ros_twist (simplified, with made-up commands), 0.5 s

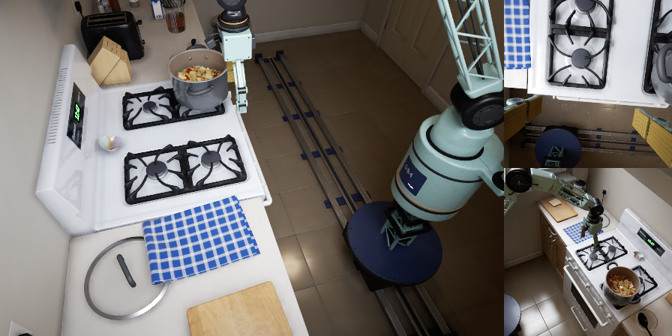R 786 -245 1173, 0 0 -100, -5 -100 0, 162. Camera 968 653 1867, -17 -63 -76, -97 25 0

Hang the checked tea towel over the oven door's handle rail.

twist: {linear: {x: 0.062, y: 0.179, z: -0.080}, angular: {x: -0.01, y: 0.01, z: -0.75}}
gripper: {position: 0.136}
